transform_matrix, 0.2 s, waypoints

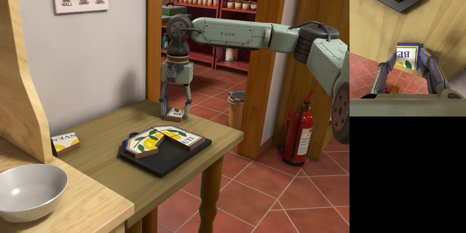R 747 -96 26, 0 0 -100, 88 48 0, 55. Base. Camera 152 592 409, 60 -69 -41, -74 -67 4
matrix: -0.477 0.879 0.000 0.747 0.879 0.477 -0.002 -0.096 -0.002 -0.001 -1.000 0.026; gripper: 0.055
base: 0.000 0.000 0.000

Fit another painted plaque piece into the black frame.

matrix: -0.479 0.878 0.001 0.747 0.878 0.479 0.000 -0.096 -0.001 0.001 -1.000 0.028; gripper: 0.045
